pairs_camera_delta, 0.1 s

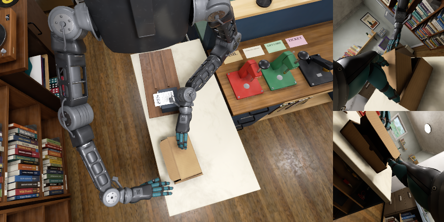R -66 400 912, 40 54 74, 90 -41 -18, 31, tips 55 104 75, 27 146 93, 4 153 102, -18 145 97. L 82 135 960, 16 74 65, 28 -67 69, 96, tips 15 11 123, 20 -97 127, 4 -106 125, -13 -107 122. Camera 1065, -2 -34 -94

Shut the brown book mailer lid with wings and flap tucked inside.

R: position x=-31 y=-27 z=+12 rotation rx=+6.7 ry=+0.9 rz=+0.9 grip=-1 thumb thumb_x=+0 thumb_y=+0 thumb_z=+0 index index_x=-1 index_y=-1 index_z=+3 middle middle_x=+0 middle_y=+0 middle_z=+0 ring ring_x=+0 ring_y=+0 ring_z=+1 | L: position x=+16 y=+6 z=+9 rotation rx=+2.2 ry=+4.4 rz=+10.3 thumb thumb_x=+0 thumb_y=+1 thumb_z=+0 index index_x=+1 index_y=+1 index_z=+0 middle middle_x=+0 middle_y=+0 middle_z=+0
